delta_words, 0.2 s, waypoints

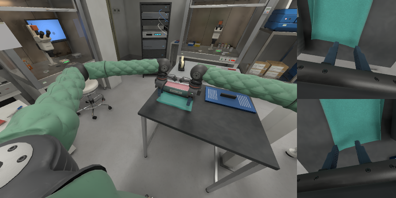R 271 453 510, 0 100 0, 48 0 88, 40. L 88 452 607, -1 100 0, -47 0 -88, 38. Base. Camera 1271, 0 64 77, 100 0 0

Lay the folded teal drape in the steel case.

R left 8 down 8 near 17 tipaway 0 L left 8 down 8 near 17 tipaway 0 B500500500
